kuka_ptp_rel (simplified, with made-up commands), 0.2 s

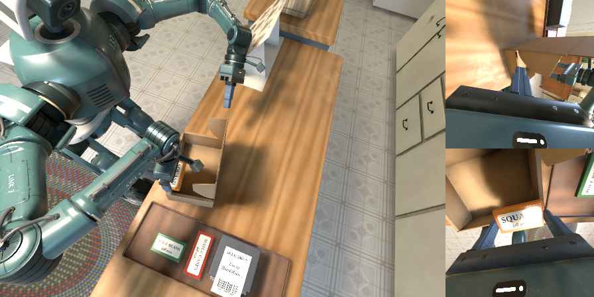R joints 106 47 -100 122 100 -86 64, 374 -165 111, 1 -1 -100, 15 -99 1, 94. L joints 85 55 -77 109 113 -60 35, 458 103 168, 10 -70 -71, -28 -70 66, 0. Torso joints 304. Base. Camera 543 -373 762, -7 46 -88, 95 31 9

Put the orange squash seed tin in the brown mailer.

R: PTP_REL {A1 -0.45, A2 -9.80, A3 -0.05, A4 -6.18, A5 0.71, A6 1.59, A7 3.34}
R: GRIP(89.8)
L: PTP_REL {A1 0.11, A2 -0.04, A3 0.00, A4 0.11, A5 -0.07, A6 -0.02, A7 0.20}
